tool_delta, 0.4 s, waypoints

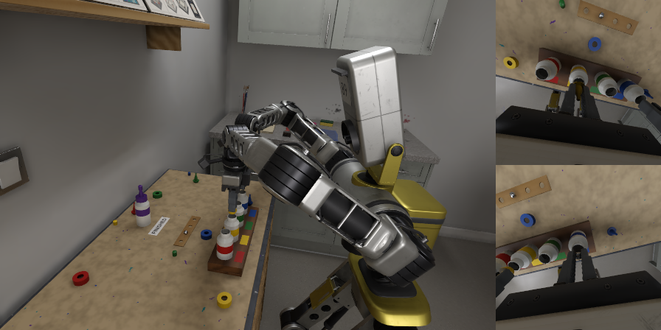R 10 452 860, 0 100 0, 23 0 97, 12. L -16 445 712, 0 100 0, 13 0 99, 13. Base. Camera 1481, 2 40 91, 100 -6 0

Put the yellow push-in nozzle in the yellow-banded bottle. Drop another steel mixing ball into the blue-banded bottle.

R500500515500500500496 L501500518500500500496 B500500500
